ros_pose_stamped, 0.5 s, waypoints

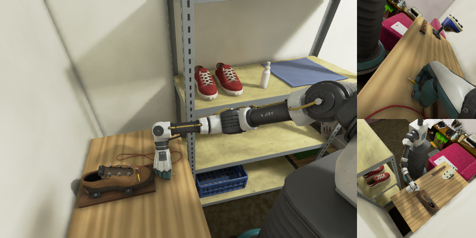R 399 -473 -5, 1 3 -100, 32 95 4, 0, tips 17 36 106, 19 53 107, 6 43 73, -10 41 66, -22 39 59. Base. Camera 501 34 734, -26 -74 -62, -93 37 -6
pose: {position: {x: 0.3991, y: -0.4733, z: -0.0045}, orientation: {x: 0.162, y: 0.987, z: 0.018, w: 0.002}}
gripper: {position: 0.0000}
thumb: {thumb_x: 0.0172, thumb_y: 0.0363, thumb_z: 0.1059}
index: {index_x: 0.0190, index_y: 0.0533, index_z: 0.1075}
middle: {middle_x: 0.0059, middle_y: 0.0434, middle_z: 0.0734}
ring: {ring_x: -0.0100, ring_y: 0.0405, ring_z: 0.0657}
little: {little_x: -0.0215, little_y: 0.0392, little_z: 0.0590}
base: {forward: 0.0000, left: 0.0000, turn_left: 0.000}

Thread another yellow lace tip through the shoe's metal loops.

pose: {position: {x: 0.3995, y: -0.4736, z: 0.0025}, orientation: {x: 0.162, y: 0.987, z: 0.018, w: 0.002}}
thumb: {thumb_x: 0.0177, thumb_y: 0.0406, thumb_z: 0.1038}
index: {index_x: 0.0196, index_y: 0.0482, index_z: 0.1055}
middle: {middle_x: 0.0060, middle_y: 0.0435, middle_z: 0.0676}
ring: {ring_x: -0.0099, ring_y: 0.0405, ring_z: 0.0614}
little: {little_x: -0.0209, little_y: 0.0392, little_z: 0.0545}
base: {forward: 0.0001, left: 0.0000, turn_left: 0.000}
